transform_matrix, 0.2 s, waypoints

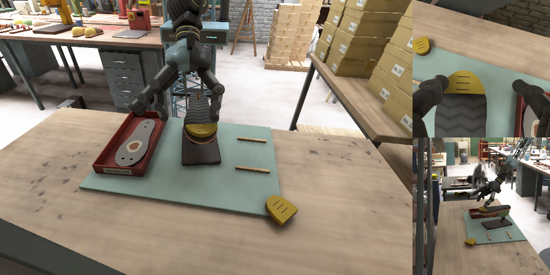R 878 139 198, 66 9 -74, 17 -98 4, 99, tips 0 -62 176, 30 122 160, 0 60 178, -30 124 157. Camera 1298 213 458, -78 -6 -62, -9 100 1
matrix: 0.728 0.169 0.665 0.878 0.150 -0.985 0.087 0.139 0.669 0.036 -0.742 0.198; gripper: 0.099; thumb: 0.000 -0.062 0.176; index: 0.030 0.122 0.160; middle: 0.000 0.060 0.178; ring: -0.030 0.124 0.157

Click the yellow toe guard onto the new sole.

matrix: 0.737 0.168 0.655 0.885 0.151 -0.985 0.083 0.111 0.659 0.038 -0.751 0.192; index: 0.030 0.125 0.156; ring: -0.030 0.124 0.158
